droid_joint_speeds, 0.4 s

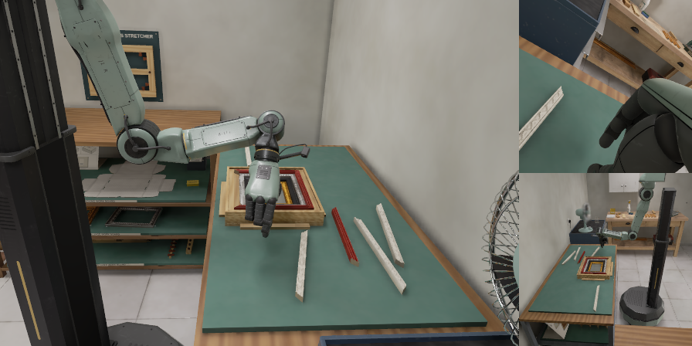R joints -13 9 94 -41 -111 94, 521 -33 117, 0 -4 -100, -5 -100 4, 12, tips 20 34 148, 21 78 150, 8 52 89, -13 48 79. Torso joints 821. Base. Camera 587 -830 614, -10 91 -40, 99 13 4

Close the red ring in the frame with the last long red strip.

[-0.08, 0.00, -0.02, 0.00, 0.23, -0.25, 0.90, 0.000, 0.000, 0.000, 0.000, 0.000, 0.000, 0.000, 0.000, 0.000, 0.000, 0.000, 0.000, 0.000, 0.000, 0.000, 0.000]
